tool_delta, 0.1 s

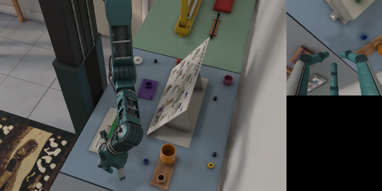R -94 1045 473, 7 99 -8, 100 -7 -5, 33, tips 0 -25 152, 22 12 153, -21 12 152. Base. Camera 1159, 0 78 62, 100 0 0

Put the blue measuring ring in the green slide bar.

R491503506498498518501t500500500i500500500m500500500 B500500500
